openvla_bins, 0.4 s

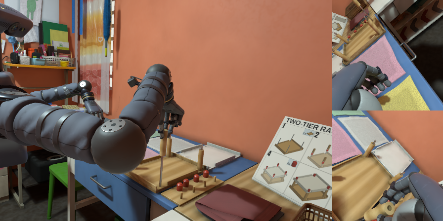R -5 79 812, -9 98 19, 46 -13 88, 14, tips 15 31 124, 24 60 125, 6 58 125, -10 43 56, -22 42 51. L -386 84 1228, -7 98 18, -70 -18 69, 50, tips 15 -15 124, 21 -79 125, 4 -79 125, -12 -80 122, -28 -82 109. Base. Camera 432, 7 -98 -18

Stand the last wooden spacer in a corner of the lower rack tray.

128 135 129 128 128 128 1 128 128 128 128 128 128 128 128 128 128 128 128 128 128 128 128 128 128 128 128 128 132 128 128 128 128 128 128 128 128 128 128 128 128 128 128 128 128 128 128
